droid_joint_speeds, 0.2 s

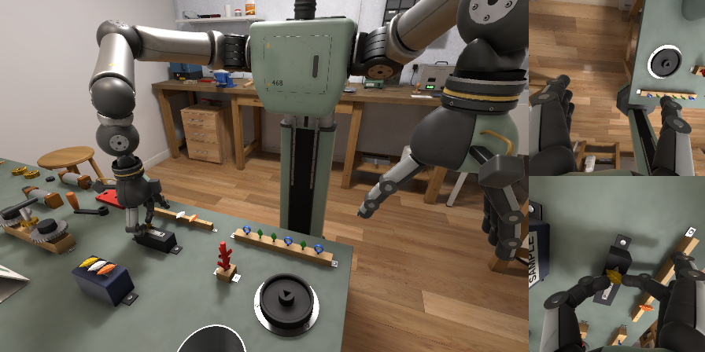R joints 101 35 -118 88 -69 10 -62, 583 -241 48, 1 1 -100, -91 -41 -1, 14, tips 0 -18 129, 23 83 143, 0 14 130, -23 87 141. L joints 129 33 -133 81 -76 34 -140, 602 316 244, 0 0 -100, 0 -100 0, 126, tips 0 76 145, 23 -74 147, 0 -74 147, -23 -74 147. Torso joints 692. Base. Camera 912 215 454, -81 -33 -49, -37 93 -2

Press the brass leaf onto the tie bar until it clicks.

[-0.03, -0.02, 0.00, -0.03, 0.02, -0.01, 0.00, 1.00, 0.000, 0.000, 0.000, 0.000, 0.000, 0.000, 0.000, 0.000, 0.000, 0.000, 0.000, 0.000, 0.00, -0.01, 0.00, -0.01, 0.00, 0.00, 0.00, 0.00, 0.000, 0.000, 0.000, 0.000, 0.000, 0.000, 0.000, 0.000, 0.000, 0.000, 0.000, 0.000, 0.000, 0.000, 0.000, 0.00]
